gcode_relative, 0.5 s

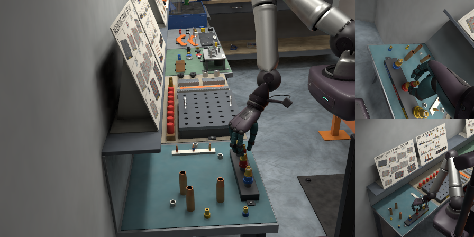R 387 46 108, 0 0 -100, 86 52 0, 23, tips 15 28 124, 24 66 125, 7 66 126, -10 40 66, -22 39 60. Base. Camera 651 1075 753, -5 -89 -45, -100 8 -6

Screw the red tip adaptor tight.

G91 G1 X0.9 Y-0.8 Z-0.5 A-0.2 B0.2 C38.5 S23.2
